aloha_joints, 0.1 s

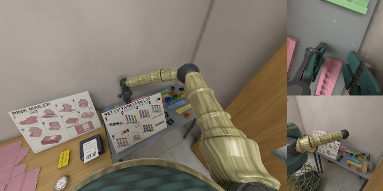R joints 96 16 64 82 -82 -65 -44, 818 49 33, 4 1 -100, 95 30 4, 46. Torso joints 608. Base. Camera 133 -12 723, 73 -11 -67, -15 -99 0
[1.670, 0.279, 1.115, 1.438, -1.437, -1.134, -0.760, 0.41, 0.608, 0.000, 0.000, 0.000]

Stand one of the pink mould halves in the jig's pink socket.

[1.655, 0.276, 1.113, 1.432, -1.450, -1.124, -0.758, 0.41, 0.607, 0.000, 0.000, 0.000]
